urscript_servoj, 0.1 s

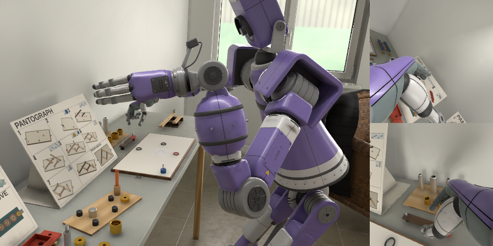R joints 23 72 -4 74 111 -45 -5, 487 -495 920, 15 54 -83, 96 -27 0, 21, tips 15 22 124, 16 72 125, 6 43 74, -10 40 66. L joints 55 30 12 136 35 -89 92, 516 243 1248, 70 -66 -28, -69 -72 -2, 96, tips 15 12 123, 21 -106 124, 4 -106 125, -13 -107 122. Torso joints 457. Base. Camera 465 1065 1422, -13 -94 -30, -99 12 4
servoj([0.4040, 1.2499, -0.0684, 1.2902, 1.9322, -0.7919, -0.0818]) # right
rq_move(200) # right
set_thumb([0.015, 0.022, 0.124]) # right
set_index([0.016, 0.072, 0.125]) # right
set_middle([0.006, 0.043, 0.074]) # right
set_ring([-0.010, 0.040, 0.066]) # right
servoj([0.9660, 0.5315, 0.2062, 2.3803, 0.6089, -1.5574, 1.6108]) # left
rq_move(0) # left
set_thumb([0.015, 0.012, 0.123]) # left
set_index([0.021, -0.106, 0.124]) # left
set_middle([0.004, -0.106, 0.125]) # left
set_ring([-0.013, -0.107, 0.122]) # left
set_torso([0.457])
set_base([0.000, 0.000, 0.0000])

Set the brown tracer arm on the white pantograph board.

servoj([0.4673, 1.2075, -0.1685, 1.2445, 1.8719, -0.6985, -0.0420]) # right
set_index([0.015, 0.072, 0.125]) # right
set_middle([0.006, 0.043, 0.075]) # right
servoj([0.9633, 0.5312, 0.2078, 2.3805, 0.6094, -1.5558, 1.6099]) # left
